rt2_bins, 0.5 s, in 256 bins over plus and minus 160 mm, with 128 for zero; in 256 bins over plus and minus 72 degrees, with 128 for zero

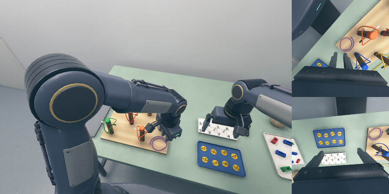R 399 -198 1009, 0 0 -100, 0 100 0, 110. L 359 7 950, 1 0 -100, 76 65 1, 19. Base. Head 14 46. Camera 50 19 1505, 67 17 -72, 24 -97 0

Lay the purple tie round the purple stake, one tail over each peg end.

0 128 128 128 128 128 128 0 126 128 57 128 128 128 211 128 128 128 128 128
